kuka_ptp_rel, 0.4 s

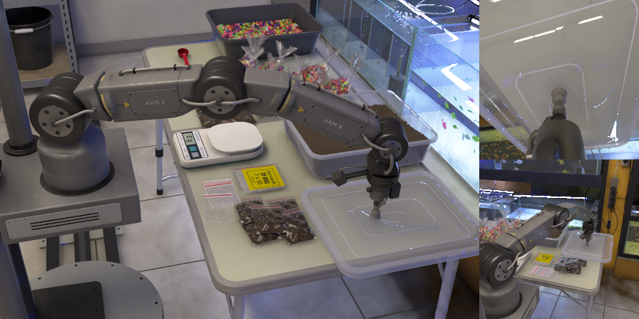R joints 22 72 3 41 -3 67 -20, 679 -233 15, 0 0 -100, 0 100 0, 0. Torso joints 283. Base. Camera 118 -1134 850, 22 80 -56, 96 -26 1

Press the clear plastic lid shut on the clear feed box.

PTP_REL {A1 0.03, A2 -5.74, A3 0.04, A4 -0.07, A5 0.19, A6 5.82, A7 -0.08}
